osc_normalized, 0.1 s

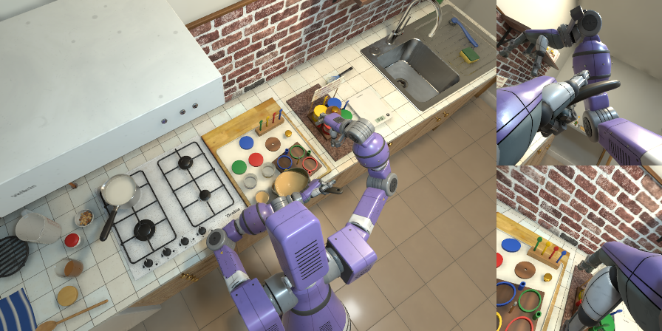R 480 -398 329, 7 -1 -100, 99 -8 7, 96, tips 15 -12 123, 24 101 126, 6 107 125, -10 40 66. L 254 -295 282, -64 -75 -17, -61 63 -47, 0, tips 66 -96 79, 22 -42 66, 5 -38 61, -13 -44 61. Base. Camera 114 193 1411, 34 -20 -92, -51 -86 1

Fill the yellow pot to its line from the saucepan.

[0.000, 0.000, 0.000, 0.000, 0.000, 0.000, -1.00, 0.000, 0.000, 0.000, 0.000, 0.000, 0.000, 0.000, 0.000, 0.000, 0.000, 0.000, 0.000, 0.000, 0.000, 0.000, 0.000, 0.000, 0.000, 1.00, 0.000, 0.000, 0.000, 0.000, 0.000, 0.000, 0.000, 0.000, 0.000, 0.000, 0.000, 0.000, 0.000, 0.000, 0.000]
